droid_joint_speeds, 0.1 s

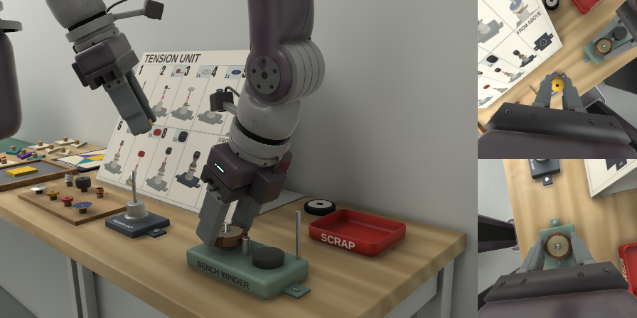R joints 10 39 42 96 75 29 7, 374 -138 53, 1 47 -88, 100 -2 0, 50. L joints -27 -4 59 106 6 -4 152, 373 29 174, 36 -18 -92, -73 -67 -16, 24. Torso joints 831. Base. Camera -20 -567 280, 68 69 -24, 70 -71 -4

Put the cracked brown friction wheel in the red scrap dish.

[0.00, -0.20, -0.04, 0.20, -0.07, 0.01, 0.08, 0.57, 0.00, -0.01, 0.00, 0.01, 0.00, -0.01, 0.00, 1.00, 0.001, 0.000, 0.000, 0.00]
